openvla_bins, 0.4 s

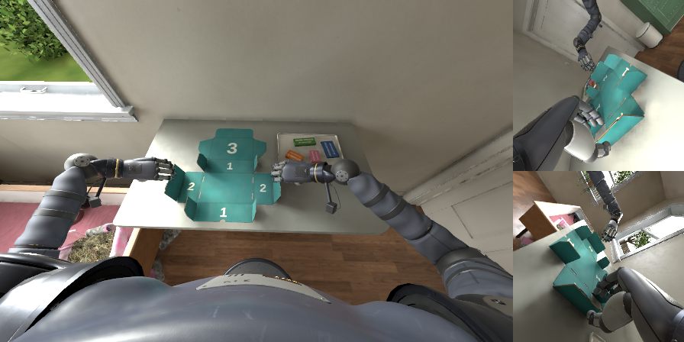R 95 34 633, -24 18 95, -96 -17 -21, 32, tips 15 22 124, 21 68 125, 4 70 125, -13 68 121, -28 90 109. L -335 26 639, 25 19 95, -97 12 23, 33, tips 15 -19 125, 21 -64 125, 4 -70 125, -12 -69 121, -28 -74 109. Base. Head 5 56. Camera 1483, 0 -55 -83

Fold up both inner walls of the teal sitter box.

122 140 146 128 128 128 49 128 132 128 128 123 128 128 123 128 128 124 128 128 128 128 134 140 146 128 128 128 46 128 122 128 128 133 128 128 133 128 128 133 128 128 133 128 128 128 128 128 128
